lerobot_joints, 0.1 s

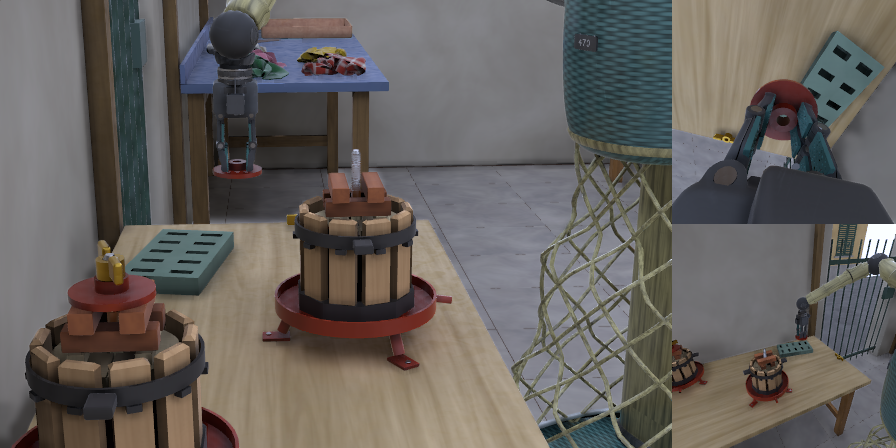R joints 113 41 44 97 -75 -59 -24, 778 -278 937, 1 0 -100, 93 -36 1, 33. Torso joints 719. Base. Camera 1421 1437 1363, -42 -86 -29, -90 44 0
{"j1.pos": 113.2, "j2.pos": 41.4, "j3.pos": 44.5, "j4.pos": 97.4, "j5.pos": -74.8, "j6.pos": -59.4, "j7.pos": -23.9, "grip.pos": 29, "t1.pos": 719.4, "forward.pos": 0.0, "left.pos": 0.0, "turn_left.pos": 0.0}

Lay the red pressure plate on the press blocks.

{"j1.pos": 114.8, "j2.pos": 37.2, "j3.pos": 45.9, "j4.pos": 99.2, "j5.pos": -72.8, "j6.pos": -60.3, "j7.pos": -18.8, "grip.pos": 0, "t1.pos": 719.6, "forward.pos": 0.0, "left.pos": 0.0, "turn_left.pos": 0.0}
